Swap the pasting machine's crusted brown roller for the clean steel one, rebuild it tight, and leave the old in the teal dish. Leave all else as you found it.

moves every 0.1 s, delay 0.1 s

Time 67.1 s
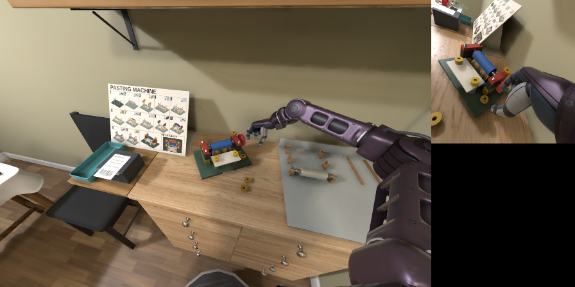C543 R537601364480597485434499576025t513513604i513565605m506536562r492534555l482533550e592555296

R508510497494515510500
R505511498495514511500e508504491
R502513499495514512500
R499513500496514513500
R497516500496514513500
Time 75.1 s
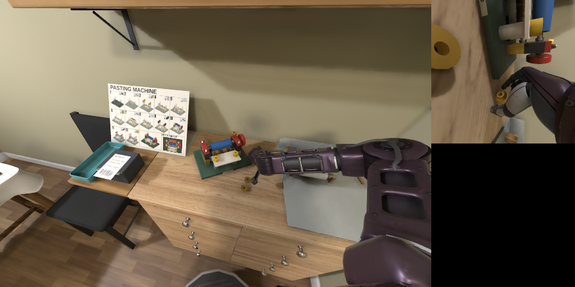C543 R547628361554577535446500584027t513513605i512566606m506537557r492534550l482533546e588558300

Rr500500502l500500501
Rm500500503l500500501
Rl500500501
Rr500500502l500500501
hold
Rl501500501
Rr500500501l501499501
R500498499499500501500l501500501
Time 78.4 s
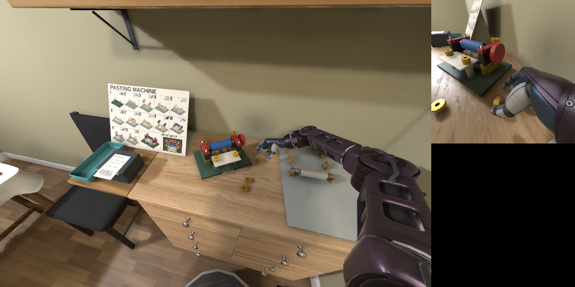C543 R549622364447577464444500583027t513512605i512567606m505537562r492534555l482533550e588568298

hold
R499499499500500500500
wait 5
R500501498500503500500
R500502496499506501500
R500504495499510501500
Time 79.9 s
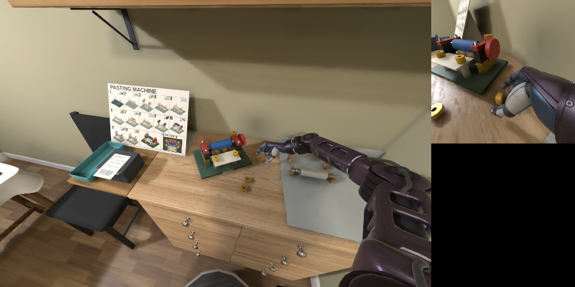C543 R549626362440574470455500590027t513512605i512567606m505537562r492534555l482533550e592572293

R499503499
hold
hold
Rt500506500i500494500
Rt500512500i500488500
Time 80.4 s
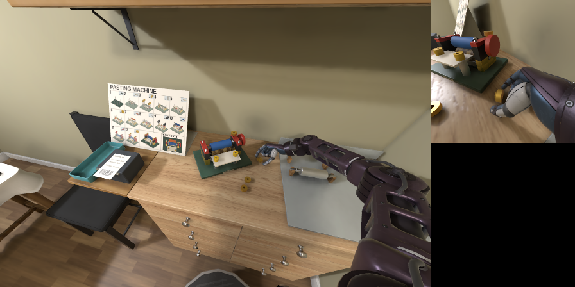C543 R549627362440574470455500589027t513512605i512567606m505537562r492534555l482533550e591573293

Rt500512500i501487500
Rt500505499i501494499
Ri500497499
Rt501507498i501491498m500500499l500500499
Rt502515496i502485496m500500497r500500497l500500498
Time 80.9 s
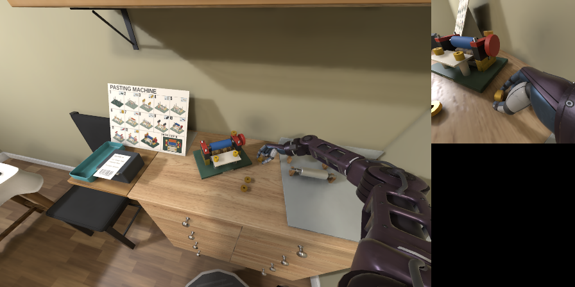C543 R549627362440574470455500589013t513521604i513556605m505537562r492534555l482533550e591573293

Rt502519494i503482494l501500498
Rm500500497l501500498
Rm500500497r500500498l501500498
Rr500500498
Rm500500497r500500498l500500498
hold
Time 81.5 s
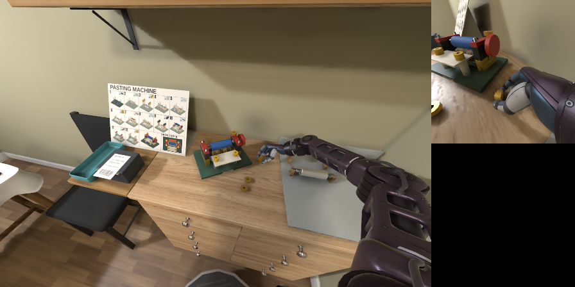C543 R549627362440574470455500589011t513523604i514555605m505537557r492534551l483533546e591573293

Rm500500498r500500498l500500498
R499497499501500498500t502517495m500500498r500500498
R498492499502500496500
R498487497504500492500
R497486495507499489500m500501499r500501499l500501499
R497489492510497487500
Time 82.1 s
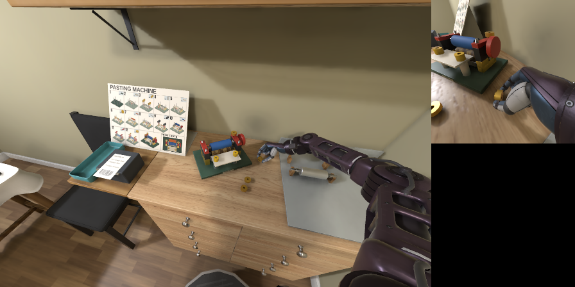C543 R549625362444578472455500590011t513523604i514555605m505537554r492534549l482533544e593571292

R497493490511495486500
R497497489512495485500
R496498488512495485500r499501499l500501499
R496498488512494486500
R496498488512494486500
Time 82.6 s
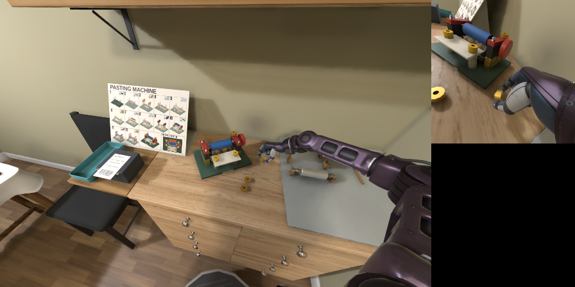C543 R549623358467593486449495586011t513523604i514555605m505538553r492535548l482534543e599564286

R496499487512494486500
R496499487512494486500
R496500487512494486500
R496500488512495485500
R496500487512495485500
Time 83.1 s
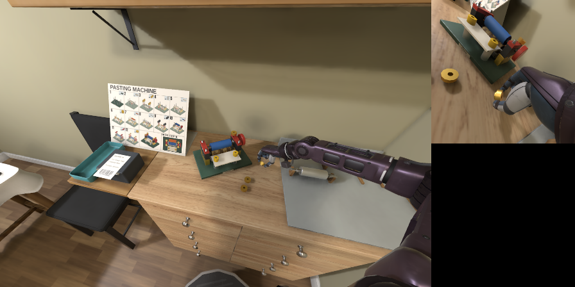C543 R548623353490599504439491579011t513523604i514555605m505538553r491536547l482535543e602561282

R496500487512494485500
R496500487512494486500
R497500488512494486500
R497501488512494485500
R497502488512494485500
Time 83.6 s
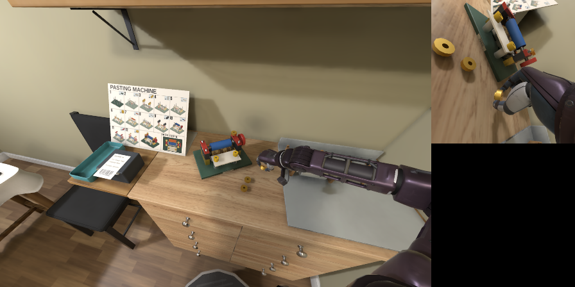C543 R548623348514596525430492571011t513523604i514555605m505538553r491536547l482535543e605561278

R497501488512495485500
R497501488512495486500
R497501488512495486500
R497502488512494485500
R497503490511495487500
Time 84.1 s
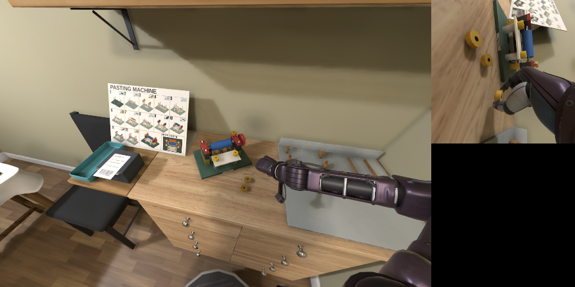C543 R547623343533582546422496562011t513523604i514555605m505538553r491536547l482535543e605564276

R497505493508496491500
R498507496504498495500
R499508498
R500508499
R499508499
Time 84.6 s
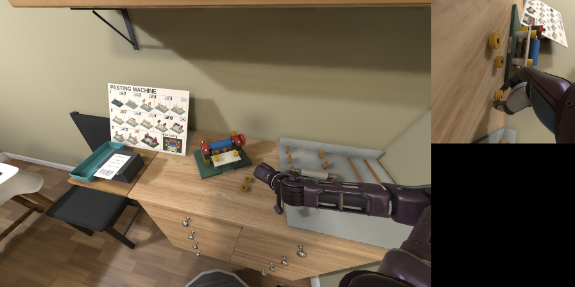C543 R547626340541571557418500558011t513523604i514555605m505538553r491536547l482535543e604566277

R499506499t501509498i501491498
Rt501500500i500499500
Rt500498500i500502500
Rt500496500i500504500
Rt499491500i500510500m500499502r500500501l500500501
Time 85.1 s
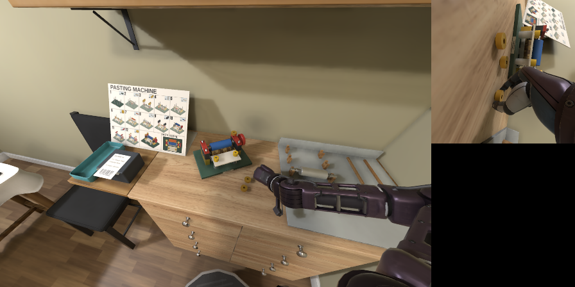C543 R547628340541571557418500558014t514521604i513556606m505538553r491536547l482535543e604567278

Rm500499505r500497503l501498503
Rt500496500m500498506r500499505l500499503
Rt500499500i500501500m500499506r500499503l501498503
Rm500500504r500500502l500499504
Rr500500502
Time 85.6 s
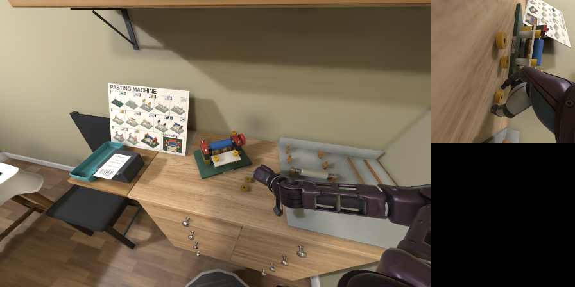C543 R547628340541571557418500558025t513513604i513566606m505536559r491534551l482534546e604567277

Rm500501501
Ri499500500m500500501r500500502l501500501
Rr500500502l501500501
hold
Rr500500501
Rr500500501
hold
R499500500
R499500501
hold
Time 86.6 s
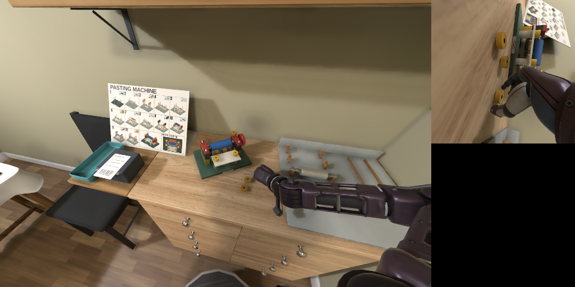C543 R547628340541571557418500558026t513513604i512565606m505536562r491534555l482533550e604567277

hold
hold
R499495500499501501500
R499488500497503503500
R499478501493506506500
R499469501491508508500
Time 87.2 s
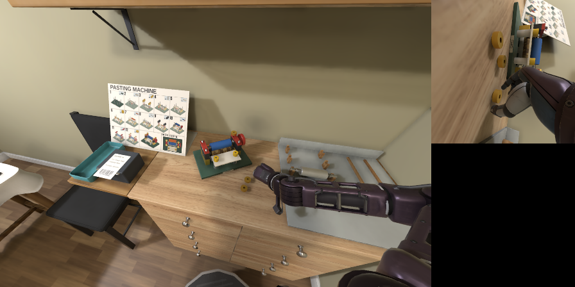C543 R547626340540573555419500559026t513513604i512565606m505536562r491534555l482533550e604567277

R500463501490510510500
R499461501490512510500
R499461503490513510500
R497463505490513510500t500501500i500498500
R494468510490512510500t500502500i500499500
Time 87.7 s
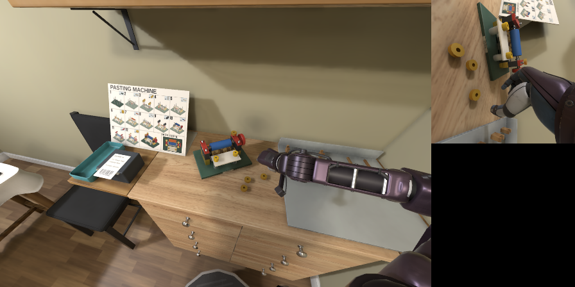C543 R547610341535587535431499573026t513513604i512565606m505536562r491534555l482533550e605560277

R490473515491512510500
R484478523492513511500e486492526
R479483530494513511500e481492531
R473490538495513511500
R470496543496513510500
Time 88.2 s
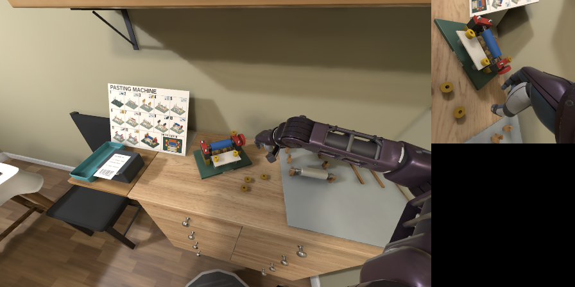C543 R541597349524596515449499586023t513515604i512564606m505536562r491534555l482533550e599556287

R468499546496513510500
R467500546496513510500
R469500543497512510500
R471501540498511509500
R476503533498509507500
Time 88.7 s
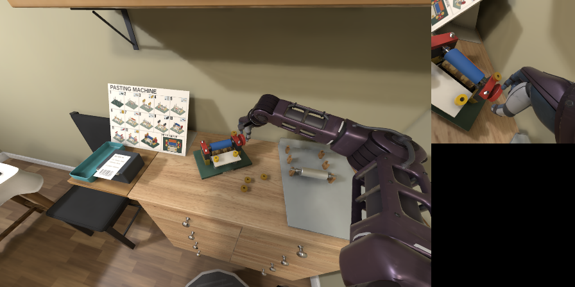C543 R526596371508600503469500595023t513515604i512564606m505536562r491534555l482533550e582557305

R482507525499507505500
R490512514500504503500
R496515505e496504502
R500514500
R500509499
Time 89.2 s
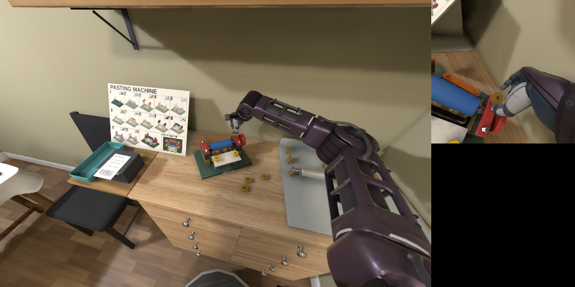C543 R518600382500600499479501598023t513515604i512564606m505536562r491534555l482533550e571559312

R500505499
hold
hold
hold
hold
hold
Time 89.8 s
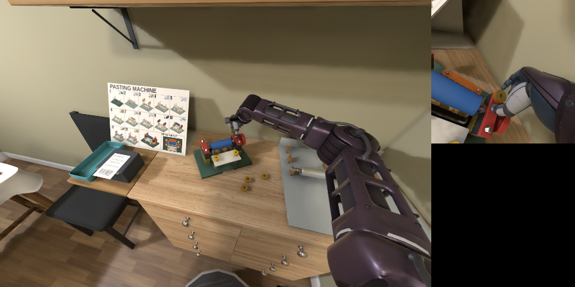C543 R518603382500600500479500598023t513515604i512564606m505536562r491534555l482533550e571559312

R499499498
hold
R499499498
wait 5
R500499500500501500500t500503499i501495499
Rt500509499i501490498m500500498r500500498l500500499
Rt499510500i500489500m500500501r501500500l500500501
Rt500510501i500491501m500500501r500500501l500500501
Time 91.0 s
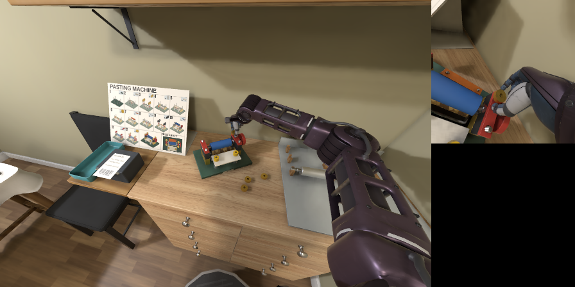C543 R518603382500600500480500598017t513518604i513559605m505536562r492534555l482533550e571559312

Rt500501500i500499500m500500501r500500501
Rt501508497i502492496m500500498r500500498l500500498
R500500499t502516494i503483493m500500497
R499499499500497500500t502517494r500500497l501500498
R499499499500479500500t501519494i502481494m500500497l501501498
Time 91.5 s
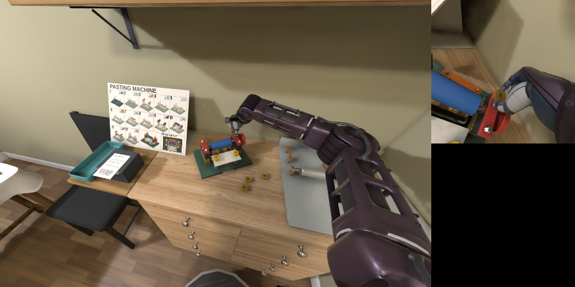C543 R518603382500600500480500598011t513523604i513556605m505536561r492534554l482533549e571559311

R499499499500459500500r500500498
R500498499501448501500m500500497r500500498l500500498
R500498499501449501500t501518494r500500498l500500498
R499498499501465501500
R499499499501484501500m500500497r500500498l500500498
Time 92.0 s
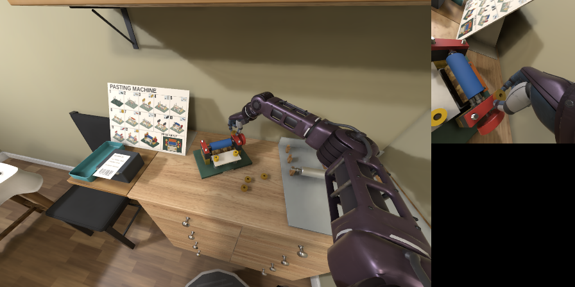C543 R518602382500600499427501568010t514523604i512556605m505536557r492534551l482533546e571562311

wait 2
Rt500518494m500501499r500501499l500501499
Rt500510497i502489497
Rt500501500i500499500m500500501r500500501l500500501
Rt500498500i500502500m500499501r500499501l500499501
Rt500497500i500504500
R499499499t500492500i500508500m500500502r500500501l500500501
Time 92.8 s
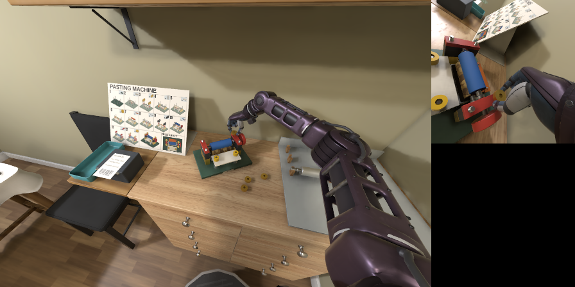C543 R518602382499600500418499557013t514521604i512558605m506537554r492534549l482533545e570563312

Rt499492500m500500505r500500502
Rm500500505r499501504l500500501
Rm500500505l500500501
Rr500500503l500500501
Rm500500502r500500502l500500501
